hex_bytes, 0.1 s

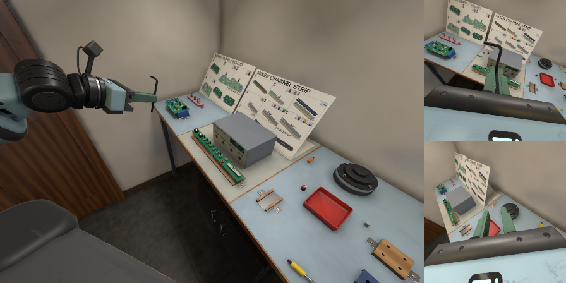R 473 201 167, 1 42 91, 100 -2 0, 25. L -170 199 428, 63 41 66, 73 0 -69, 4. Base. Head 22 40. Camera 534, 0 64 77, 100 0 0

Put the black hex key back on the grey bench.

800800800800800800C55800800800800800800FEF7BB7D4791800800
